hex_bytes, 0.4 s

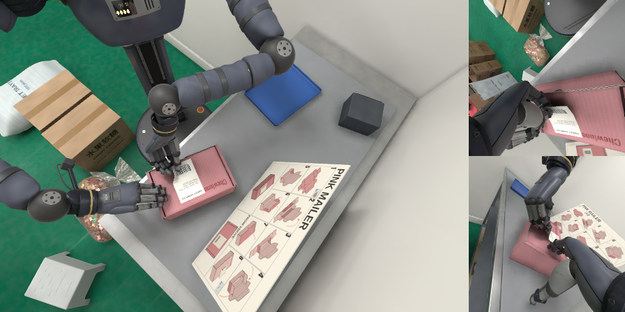R -215 687 117, 29 96 1, 92 -28 29, 96, tips 15 -12 123, 21 106 124, 4 106 125, -13 107 122, -28 103 103. L -125 657 201, 33 62 -71, 69 -68 -27, 0, tips 15 -45 123, 21 -54 125, 4 -52 124, -12 -50 121, -27 -51 109. Camera 1617, 6 94 34, 100 -7 0

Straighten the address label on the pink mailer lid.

7D288B74F7DC76F7F2000800800800800800800800800800800800800800800800800800800800800800FF4800800800800800800800800800800800800800800800
